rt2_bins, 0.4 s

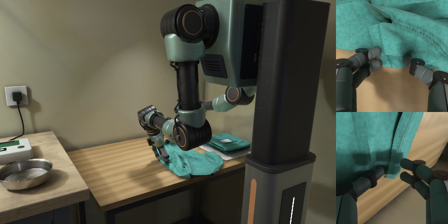R 584 21 33, 15 70 -70, -19 71 67, 24, tips 0 -21 145, 12 20 146, -12 20 146. L 401 115 20, 6 -35 -94, -100 1 -7, 32, tips 0 25 146, 12 -24 147, -12 -24 147. Base. Camera -584 654 520, 84 -48 -24, -49 -87 1

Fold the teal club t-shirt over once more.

0 128 136 125 128 128 128 228 128 133 128 128 122 128 128 124 128 125 128 128 128 128 128 216 128 122 128 128 135 128 128 133 128 128 128 128
